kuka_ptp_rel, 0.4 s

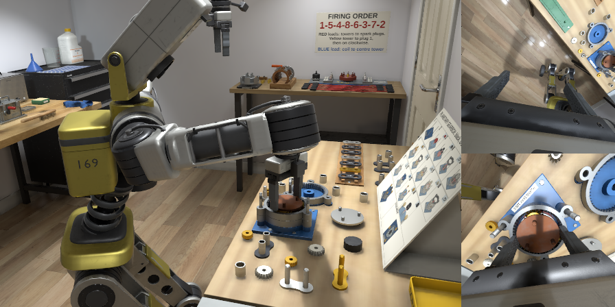R joints 108 32 -110 110 -79 76 -46, 399 -101 894, 0 0 -100, 87 50 0, 83. L joints -10 133 42 84 134 -115 24, 339 340 1229, 0 0 -100, 0 -100 0, 110. Torso joints 343. Base. Camera 54 -972 1366, 21 91 -35, 97 -24 -3

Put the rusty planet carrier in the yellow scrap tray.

R: PTP_REL {A1 0.99, A2 0.21, A3 0.88, A4 0.02, A5 1.20, A6 1.16, A7 -0.27}
R: GRIP(72.6)
L: PTP_REL {A1 0.08, A2 -0.05, A3 -0.01, A4 0.07, A5 0.00, A6 -0.02, A7 0.03}
